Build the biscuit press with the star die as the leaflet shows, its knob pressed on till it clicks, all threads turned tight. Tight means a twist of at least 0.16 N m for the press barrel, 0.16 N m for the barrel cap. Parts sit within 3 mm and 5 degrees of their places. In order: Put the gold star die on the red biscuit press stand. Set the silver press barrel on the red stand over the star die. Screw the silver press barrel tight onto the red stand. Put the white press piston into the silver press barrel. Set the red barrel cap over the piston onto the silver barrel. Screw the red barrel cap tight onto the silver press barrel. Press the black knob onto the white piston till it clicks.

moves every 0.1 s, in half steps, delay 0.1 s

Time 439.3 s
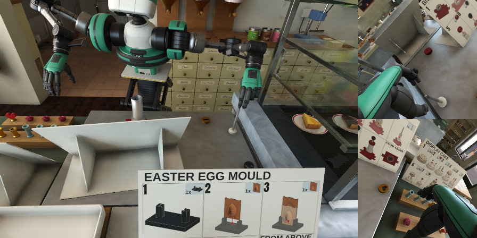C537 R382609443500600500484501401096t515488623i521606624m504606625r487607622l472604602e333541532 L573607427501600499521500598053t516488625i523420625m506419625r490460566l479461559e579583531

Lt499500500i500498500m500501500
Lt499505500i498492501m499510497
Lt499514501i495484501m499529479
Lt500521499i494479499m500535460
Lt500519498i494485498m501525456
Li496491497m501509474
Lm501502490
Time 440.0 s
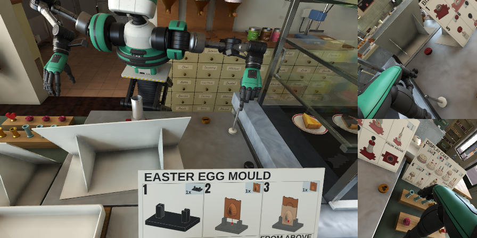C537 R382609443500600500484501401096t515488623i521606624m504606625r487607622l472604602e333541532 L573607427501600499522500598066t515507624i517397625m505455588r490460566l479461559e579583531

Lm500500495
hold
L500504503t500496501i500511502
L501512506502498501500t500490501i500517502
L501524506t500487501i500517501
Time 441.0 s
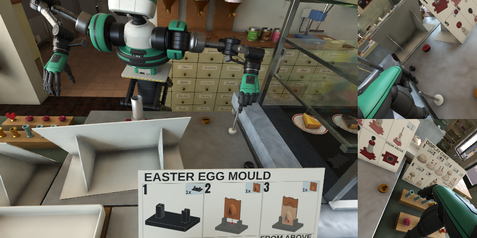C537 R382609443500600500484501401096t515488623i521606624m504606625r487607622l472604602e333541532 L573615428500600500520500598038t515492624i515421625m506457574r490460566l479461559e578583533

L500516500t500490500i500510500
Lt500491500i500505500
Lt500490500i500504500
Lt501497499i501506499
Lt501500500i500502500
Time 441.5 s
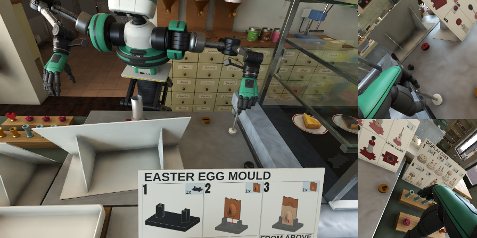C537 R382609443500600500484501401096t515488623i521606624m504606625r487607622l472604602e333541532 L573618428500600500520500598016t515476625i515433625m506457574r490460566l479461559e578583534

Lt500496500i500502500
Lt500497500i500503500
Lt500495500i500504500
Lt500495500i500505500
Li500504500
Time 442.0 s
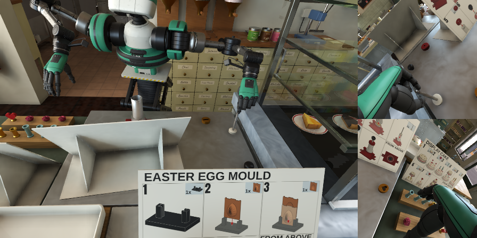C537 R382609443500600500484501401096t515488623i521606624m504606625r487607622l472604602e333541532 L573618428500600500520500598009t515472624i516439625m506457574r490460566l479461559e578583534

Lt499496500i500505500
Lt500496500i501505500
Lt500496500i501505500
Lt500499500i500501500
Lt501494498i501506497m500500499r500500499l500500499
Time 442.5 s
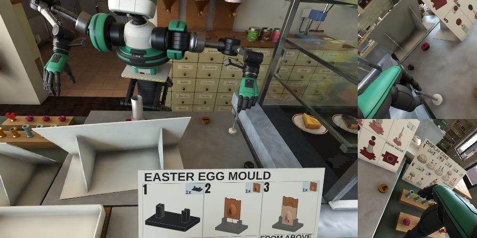C537 R382609443500600500484501401096t515488623i521606624m504606625r487607622l472604602e333541532 L573618428500600500520500598001t515466625i516444626m506457574r490460566l479461559e578583534

Lt501490497i502510496m500500497r500500497l500500497
Lt501489496i502511495l501500497
Lt501489496m500500497r500500497
Li501511496m500500497r500500497l501499498
Lm500500497l500500498
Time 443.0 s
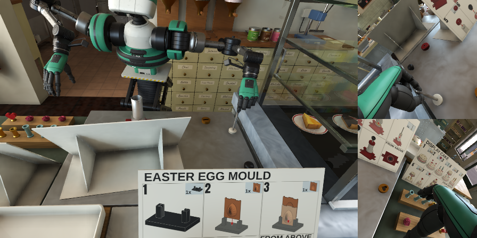C537 R382609443500600500484501401096t515488623i521606624m504606625r487607622l472604602e333541532 L573618428500600500520500598000t515465624i517445625m506457571r490460563l479461556e578583534

Lm500500497r500500497l500500498
Lm500500497r500500497l500500498
hold
L494490501500502500500t501489497m500500497r500499498l500499498
L486474502499504502500
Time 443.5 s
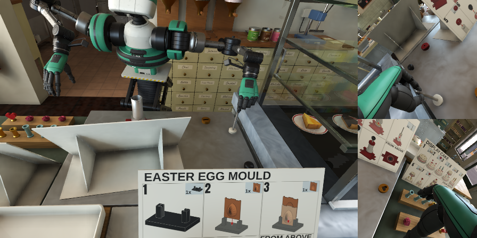C537 R382609443500600500484501401096t515488623i521606624m504606625r487607622l472604602e333541532 L573618428500600500520500598000t515465624i516445625m506456567r491460558l479460553e578583534

L467456500499508502500e502502494
L446438502497514500500m500499498r499499499l500499499e502504487
L426428502494518501500e504502481
L416424502493520502500e505498476
L410426503495522504500r500499499
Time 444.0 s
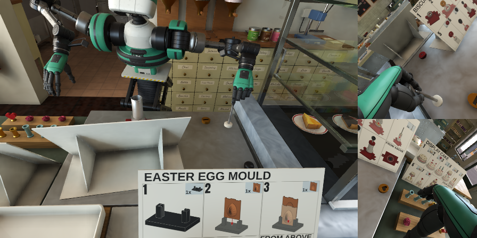C537 R382609443500600500484501401096t515488623i521606624m504606625r487607622l472604602e333540532 L563607428499600498528503596000t515465624i516445625m506455564r490458557l478459551e578583532

L409426501495522504500
L407428500492524504500
L406432502491524506500
L405432503488524509500
L408430503487524510500
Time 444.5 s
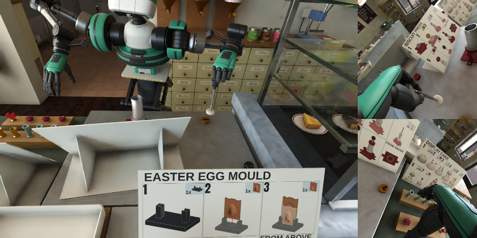C537 R382609443500600500484501401096t515488623i521606624m504606625r487607622l472604602e333540532 L540589428495600492546509588000t515465624i516445625m506455563r490458556l478458551e580580523

L406432502487526510500
L403438502488528509500
L396448502491530508500
L392462501494532508500
L388474498494532508500
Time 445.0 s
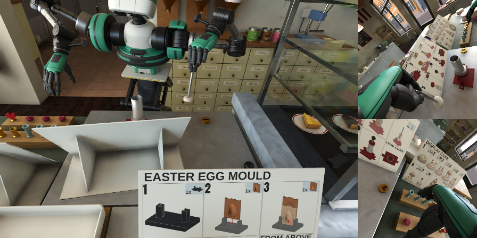C537 R382609443500600500484501401096t515488623i521606624m504606625r487607622l472604602e333540532 L515573428486598484564522574000t515465624i516445625m506455563r490458556l478458551e579575511

L387484500495534506500
L387490500495534506500
L387494500497534508500e475472436
L394498500497530508500e473470440
L407502500498526506500
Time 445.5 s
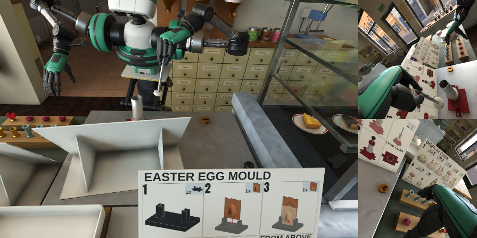C537 R382609443500600500484501401096t515488623i521606624m504606625r487607622l472604602e333540532 L486569428476596486581528552000t515465624i516445625m506455563r490458556l478458551e575568494

L427508500496522505500
L447512500499516504500
L467512500498510503500
L486508499
L497504500
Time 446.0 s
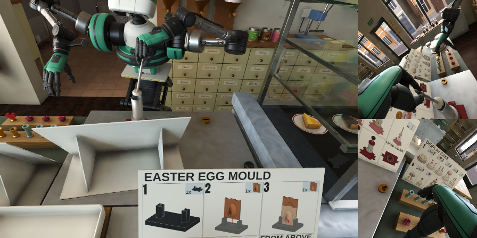C537 R382609443500600501484501401096t515488623i521606624m504606625r487607622l472604602e333540532 L469571428471595489588531537000t515465624i516445625m506455563r490458556l478458551e570564483

hold
hold
hold
L498500499
L498500496
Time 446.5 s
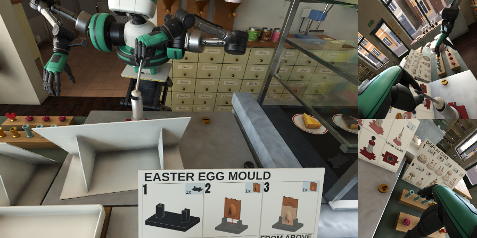C537 R382609443500600500484501401096t515488623i521606624m504606625r487607622l472604602e333540532 L468572428470595489588532536000t515465624i516445625m506455563r490458556l478458551e570564483

L498502493
L499502492502500501500
L498504493
L500506497
L500510500
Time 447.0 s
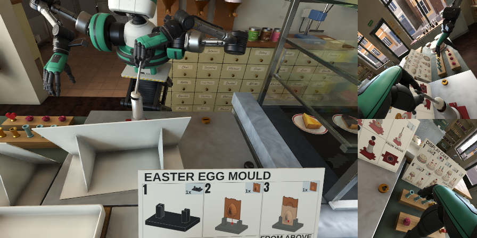C537 R382609443500600500484501401096t515488623i521606624m504606625r487607622l472604602e333540532 L468572426470595489588532536000t515465624i516445625m506455563r490458556l478458551e569564482

L502510501
L503508502
L506504502
L506504502
L503506502
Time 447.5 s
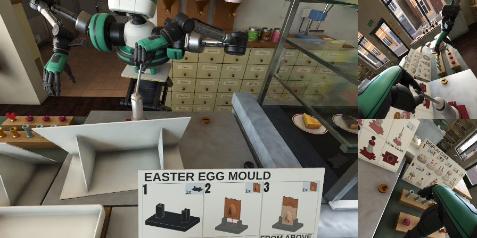C537 R382609443500600500484501401096t515488623i521606624m504606625r487607622l472604602e333540532 L468575426470595489588532536000t515465624i516445625m506455563r490458556l478458551e570565483

L499508502
L497508500
L498508499
hold
hold
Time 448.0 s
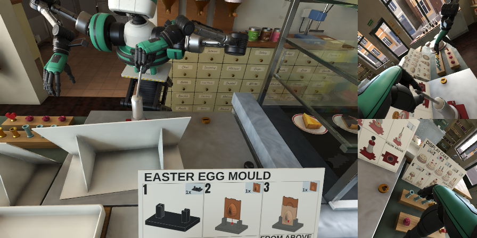C537 R382609443500600500484501401096t515488623i521606624m504606625r487607622l472604602e333540532 L468577426470595489588532536000t515465624i516445625m506455563r490458556l478458551e570566483

hold
L496502499501500496500
L492506497503500490500
L486512495505500484500t503489497m500500499r500499500
L482518494507500480500e474476471
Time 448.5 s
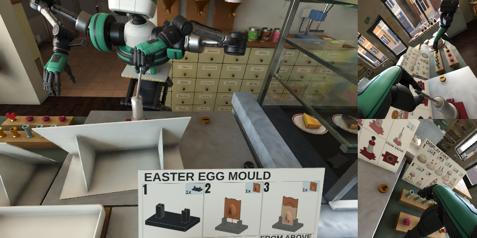C537 R382609443500600500484500401096t515488623i521606624m504606625r487607622l472604602e333540532 L468578426474596491589527537000t515465624i516445625m506455563r490458556l478458551e569565482

L479526492507500478500
L477532490508500476500
L477540490508500476500
L480546493508500479500
L486546495506500485500
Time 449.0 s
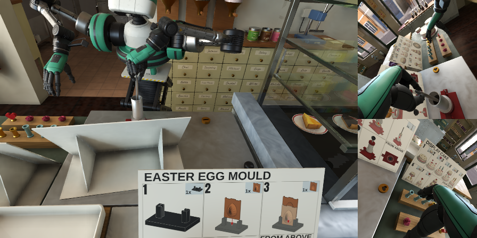C537 R382609443500600500484500401096t515488623i521606624m504606625r487607622l472604602e333540532 L463587424493600498592507538000t516465624i516445625m506455563r490457556l478458551e561560473

L491544498503500490500
L496538499t500489496
L497532500
L500522500500500500500
L500514500
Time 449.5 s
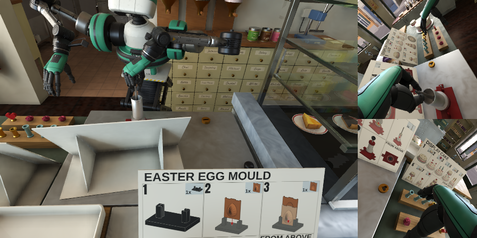C537 R382609443500600500484501401096t515488623i521606624m504606625r487607622l472604602e333540532 L461597423500600500593500538000t516465624i516445625m506455563r490457556l478458551e558561469

L500506500
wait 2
Lt500495498i501505498
Lt501500500i500501500
Lt500501500i500499500
L500496500500502500500t500501500i500498500
L500482500t500502500i500498500
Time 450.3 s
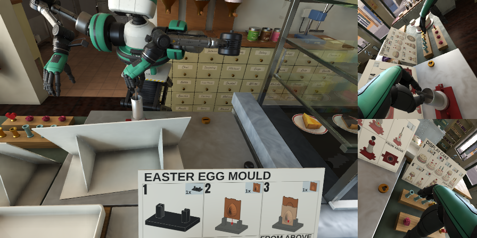C537 R382609443500600500484501401096t515488623i521606624m504606625r487607622l472604602e333540532 L461598423500600500593500538002t516467624i516444626m506455563r490457556l478458551e558562469

L500466500t500502500i500497500
L506460499500498500500t500508500i499490500m500501504r500502503l500501501
L514466495500496500500t500508500i499489500r500503504l501502505e501482508
L533470482500492500500t500505500m500501508r500502507l500501504e512492514
L554472471500488500500l500501503e519498522
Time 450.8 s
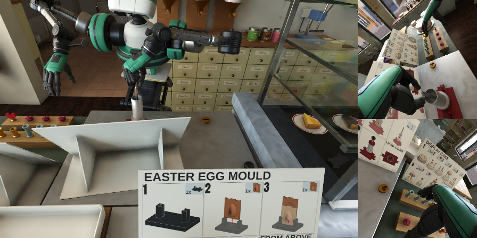C537 R382609443500600500484501401096t515488623i521606624m504606625r487607622l472604602e333540532 L462591423500600500592500538013t516473624i516435625m506456565r490459559l478460553e558560469

L580478460500482500500r500500504l500500502
L596480452500480500500m500500502
L603488450500478500500m500500502r500500502l500500502
L605498451501478498500m500500502r500500502
L603514457501478498500m500500502l500500502
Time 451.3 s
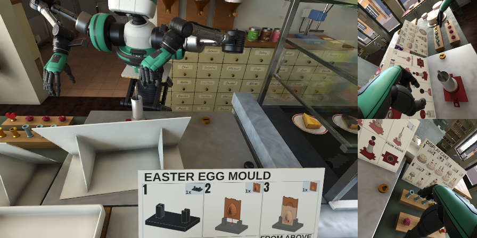C537 R382609443500600500484501401096t515488623i521606624m504606625r487607622l472604602e333540532 L482586413499600500586501551016t516475624i515431625m506457572r490460565l478460557e565562476

L603530463498480499500m500500502
L602544471498482499500l501500501
L602550477500482500500
L598552476500480500500l501501501
L594552468500480500500
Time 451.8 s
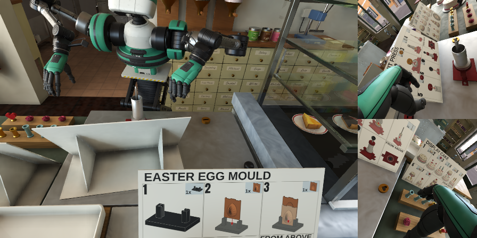C537 R382609443500600500484501401096t515488623i521606624m504606625r487607622l472604602e333540532 L508594404499600500576500565016t516475624i515431625m506457574r490460566l479460559e572568486

L579556452500480497500
L564564435501480498500e497500488
L548570423500482500500
L538572416498482499500
L529576414498482499500
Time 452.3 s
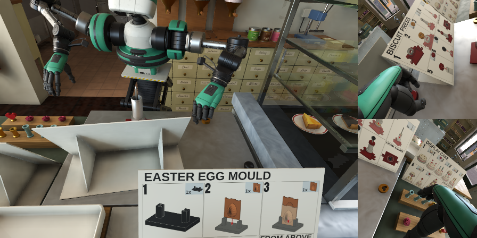C537 R382609443500600500484500401096t515488623i521606624m504606625r487607622l472604602e333540532 L527609391499600501563500577016t516475624i515431625m506457574r490460566l479461560e572570487

L523574412498484499500
L519572414497484500500
L517572418497484500500
L513566427498486499500
L509556439498490499500e450514447
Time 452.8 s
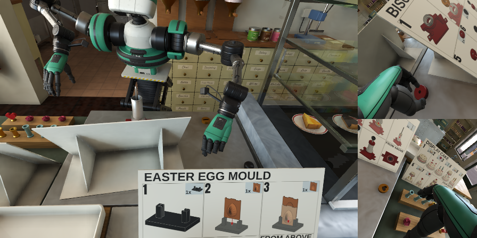C537 R382609443500600500484500401096t515488623i521606624m504606625r487607622l472604602e333540532 L534628371499600501552499586016t516475624i515431625m506457574r490460566l479461560e563573472

L504542455498492499500
L503532470
L499520484
L498506493497498500500
hold
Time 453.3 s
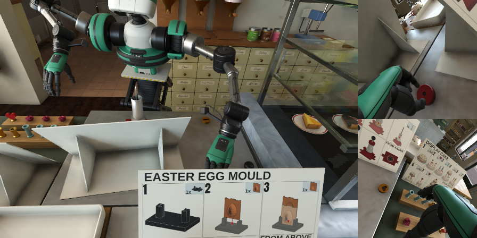C537 R382609443500600500484501401096t515488623i521606624m504606625r487607622l472604602e333540532 L536639361500600501547499588016t516475624i515431625m506457574r490460566l479461560e553577463

L500498500
hold
hold
Lt499501501i500498501m500500501
Lt499509502i500489502m499499510
Lt499522502i501478502m498485535
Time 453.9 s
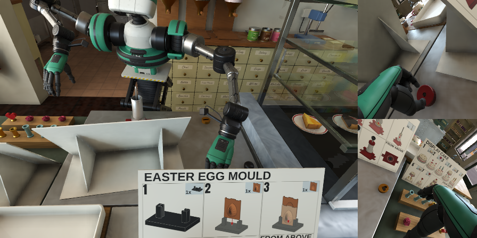C537 R382609443500600500484501401096t515488623i521606624m504606625r487607622l472604602e333540532 L536639360500600500546500589017t515476625i515430626m506457575r490460566l479461560e554577463

Lt500530500i505470499m497457548
Lt501528497i504477497m499443539
Li507485496m502457516
Lt500508498m503475501
Lm502489499
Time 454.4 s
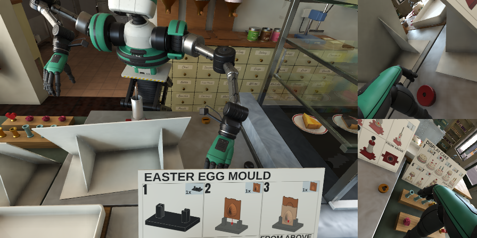C537 R382609443500600500484501401096t515488623i521606624m504606625r487607622l472604602e333540532 L536639360500600500546500589094t515510624i521399626m505403626r490460566l479461560e554577463

hold
L500504500t500494501i501502500m500508500
L502516497t500489501i501508500m500512500
L502528497498502499500t500485501i500508499m500512500
L502536497t500487500m500511500
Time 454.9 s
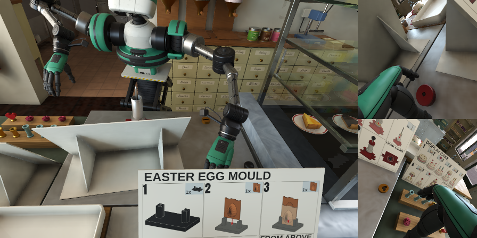C537 R382609443500600500484500401096t515488623i521606624m504606625r487607622l472604602e333540532 L536641360500600500546500589084t515504624i524405627m506405625r490460566l479461560e553578462

L501534498t500495500i500507499m500505500
L500528500t500495500i500505500m500505500
L500518500t500498500i500501500m500501500
Lt500493500i500500501m500502500r500500499l500500499
Lt500499500i500502500r499500500l500499500
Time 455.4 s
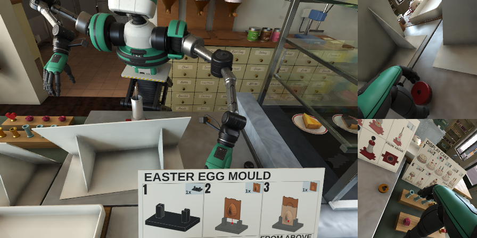C537 R382609443500600500484501401096t515488623i521606624m504606625r487607622l472604602e333540532 L537648359500600500547500588066t515493624i523411625m506413625r490460566l479461560e551581461

Lt500497500m500502500
Lt500501500i500499499m500501500
Lt500499500i500503500m500503500
Lt500493500i500508500m500508500r501500500
Lt500488500i500513500m500512500l500501500
Li500512500m500511500
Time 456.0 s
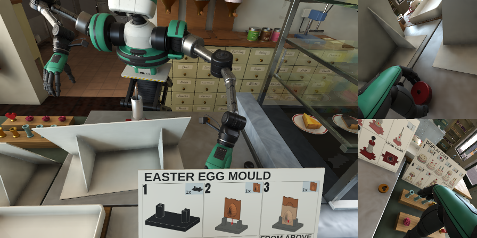C537 R382609443500600500484501401096t515488623i521606624m504606625r487607622l472604602e333540532 L537648359500600500547500588054t515488624i523418625m506419625r490460566l479460560e551581461

Lt500496500i500501500m500500499r500500499
Lt501485498i499503499m500503498r500500497l501500498
Lt502476495i499507498m500507497
Li499510499m500510498r500500497l501499497
L500498503t502476495i499515498m499514497r500500497l501500497
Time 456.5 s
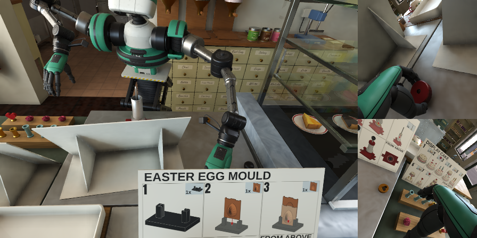C537 R382609443500600500484501401096t515488623i521606624m504606625r487607622l472604602e333540532 L537648359500600500547500588049t516484624i524419625m506420625r490460564l479461558e551581461

L498484509500496500500
L497464520500492500500r500500497l500500498
L491444541500486500500t501476495m500513497r500500497l500500498
L487430560500478500500
L479422574500472500500r500499497l500499498
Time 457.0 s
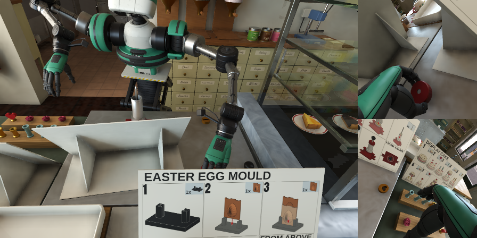C537 R382609443500600501484501401096t515488623i521606624m504606625r487607622l472604602e333540532 L535640365500600500541500591048t516484624i524420625m506422625r491460559l479461554e557577466

L475418579500468500500
L473420582503466500500
L473420582503464500500r499499499l500499499
L466422582501462498500
L461422581501458498500
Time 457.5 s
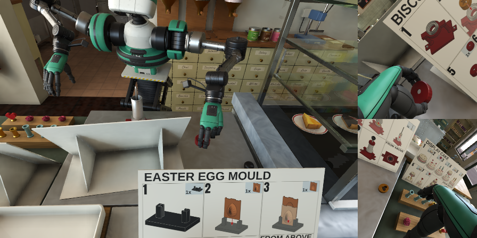C537 R382609443500600501484501401096t515488623i521606624m504606625r487607622l472604602e333540532 L529621385500600499513501599048t516484624i524421625m506422625r490459557l479459552e571571483

L451424575503452500500r500499499l500499499e504480511
Re503492500 L439426567503446500500e491470486
L423432552501440498500e469458454
L411440541501436498500e447450425
L406436529501438498500e429440414
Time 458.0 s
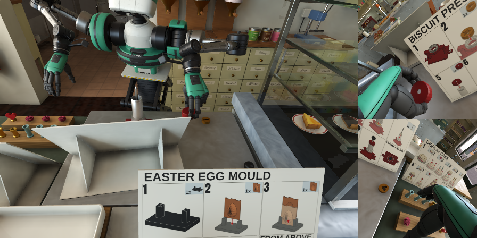C537 R382609443500600501484501401096t515488623i521606624m504606625r487607622l472604602e333539532 L514603401500600499469501595048t516484624i524421625m506422625r490458556l478458551e571566484

L405432526501444498500e415434416
L407432530503448500500e408434426
L408432536503452500500e402420444
L406442542503452500500e395408460
L402456547501450498500e387402477
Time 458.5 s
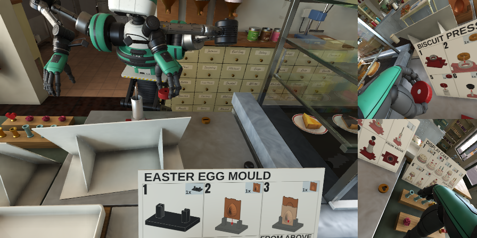C537 R382609443500600500484501401096t515488623i521606624m504606625r487607622l472604602e333540532 L491587409500600500430500571048t516484624i524421625m506422625r490458556l478458551e551550466

L400476553501448498500e380408490
L403494555501448498500e377420500
L417506550501454498500t500475494r500499500e388436508
L430514543500460500500e403452512
L449518531502470501500e428468513
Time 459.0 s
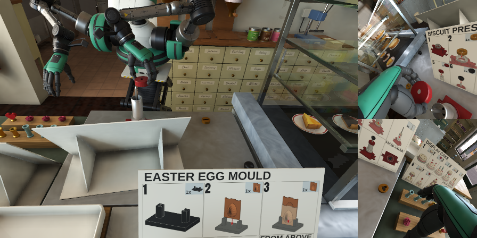C537 R382609443500600501484501401096t515488623i521606624m504606625r487607622l472604602e333540532 L468584421501600500407501536048t515484624i524421625m506422625r490457556l478458551e523529464

L466518522502480501500e450484507
L482514511502490501500
hold
hold
hold
